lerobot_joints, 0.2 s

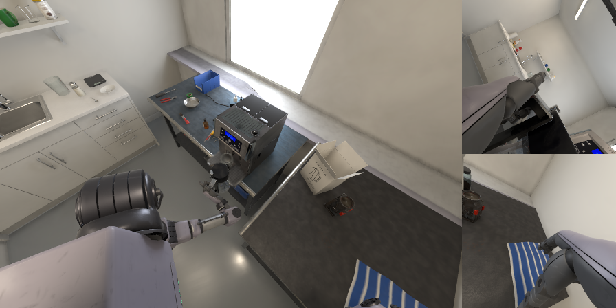R joints 16 -9 99 -19 -78 12, 558 -247 286, 2 -1 -100, 97 -25 3, 96, tips 15 -12 123, 26 105 125, 5 106 125, -11 40 66, -27 38 59. L joints -14 -1 84 83 105 27, 234 438 212, 42 87 24, 90 -44 2, 0, tips 65 -96 79, 22 -47 70, 5 -46 66, -12 -44 61, -29 -49 59. Torso joints 752. Base. Head 67 56. Camera 187 66 963, 22 52 -83, 92 -39 0
{"right_j1.pos": 15.9, "right_j2.pos": -9.3, "right_j3.pos": 99.3, "right_j4.pos": -18.5, "right_j5.pos": -77.6, "right_j6.pos": 12.0, "right_grip.pos": 100, "right_thumb_x.pos": 15.1, "right_thumb_y.pos": -11.9, "right_thumb_z.pos": 123.1, "right_index_x.pos": 25.8, "right_index_y.pos": 104.7, "right_index_z.pos": 124.7, "right_middle_x.pos": 5.0, "right_middle_y.pos": 106.1, "right_middle_z.pos": 125.3, "right_ring_x.pos": -11.3, "right_ring_y.pos": 40.2, "right_ring_z.pos": 66.2, "right_little_x.pos": -27.0, "right_little_y.pos": 37.5, "right_little_z.pos": 59.5, "left_j1.pos": -13.8, "left_j2.pos": -0.6, "left_j3.pos": 84.5, "left_j4.pos": 83.2, "left_j5.pos": 104.5, "left_j6.pos": 27.0, "left_grip.pos": 0, "left_thumb_x.pos": 65.1, "left_thumb_y.pos": -96.0, "left_thumb_z.pos": 78.8, "left_index_x.pos": 21.9, "left_index_y.pos": -46.7, "left_index_z.pos": 70.3, "left_middle_x.pos": 5.0, "left_middle_y.pos": -46.0, "left_middle_z.pos": 65.7, "left_ring_x.pos": -11.8, "left_ring_y.pos": -44.0, "left_ring_z.pos": 60.6, "left_little_x.pos": -29.5, "left_little_y.pos": -49.2, "left_little_z.pos": 58.9, "t1.pos": 751.7, "forward.pos": 0.0, "left.pos": 0.0, "turn_left.pos": 0.0, "pan.pos": 67.3, "tilt.pos": 55.7}

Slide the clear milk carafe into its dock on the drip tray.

{"right_j1.pos": 15.9, "right_j2.pos": -9.4, "right_j3.pos": 99.3, "right_j4.pos": -18.5, "right_j5.pos": -77.5, "right_j6.pos": 12.0, "right_grip.pos": 100, "right_thumb_x.pos": 14.9, "right_thumb_y.pos": -12.6, "right_thumb_z.pos": 123.1, "right_index_x.pos": 25.8, "right_index_y.pos": 105.5, "right_index_z.pos": 124.7, "right_middle_x.pos": 5.0, "right_middle_y.pos": 106.3, "right_middle_z.pos": 125.3, "right_ring_x.pos": -11.4, "right_ring_y.pos": 40.2, "right_ring_z.pos": 65.9, "right_little_x.pos": -27.1, "right_little_y.pos": 37.3, "right_little_z.pos": 59.4, "left_j1.pos": -7.4, "left_j2.pos": 1.4, "left_j3.pos": 77.2, "left_j4.pos": 85.6, "left_j5.pos": 104.9, "left_j6.pos": 28.5, "left_grip.pos": 0, "left_thumb_x.pos": 64.8, "left_thumb_y.pos": -95.7, "left_thumb_z.pos": 79.4, "left_index_x.pos": 22.0, "left_index_y.pos": -47.9, "left_index_z.pos": 66.3, "left_middle_x.pos": 5.0, "left_middle_y.pos": -48.2, "left_middle_z.pos": 61.9, "left_ring_x.pos": -11.8, "left_ring_y.pos": -45.5, "left_ring_z.pos": 57.9, "left_little_x.pos": -29.5, "left_little_y.pos": -49.4, "left_little_z.pos": 58.3, "t1.pos": 752.0, "forward.pos": -0.3, "left.pos": 0.0, "turn_left.pos": 0.0, "pan.pos": 67.2, "tilt.pos": 55.7}
